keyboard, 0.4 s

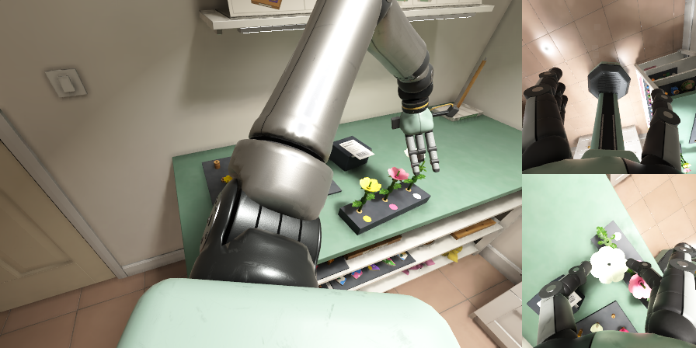R 466 417 585, 36 93 -7, -16 -2 -99, 51, tips 0 -35 145, 23 93 137, 0 33 146, -23 93 137. L -435 311 -89, 0 100 0, 7 0 100, 126, tips 0 76 145, 23 -74 147, 0 -74 147, -23 -74 147. Base. Head -86 41. Camera 604, 0 65 76, 100 0 0

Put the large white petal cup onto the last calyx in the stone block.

R> d9 f1 s2 x15
